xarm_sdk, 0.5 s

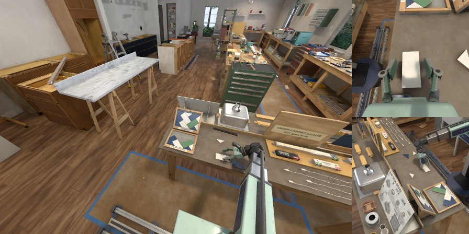R 624 -12 852, -3 76 -65, 100 3 0, 65. Base. Camera 35 196 1685, 71 23 -66, 31 -95 0
arm.set_servo_cartesian([623.7, -11.7, 851.6, 179.9, -49.1, 92.1])
arm.set_gripper_position(578)
base.move(0.0, 0.0, 0.0)

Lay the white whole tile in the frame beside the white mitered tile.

arm.set_servo_cartesian([624.0, -13.0, 824.5, 179.9, -49.2, 92.1])
base.move(0.0, -0.1, 0.0)
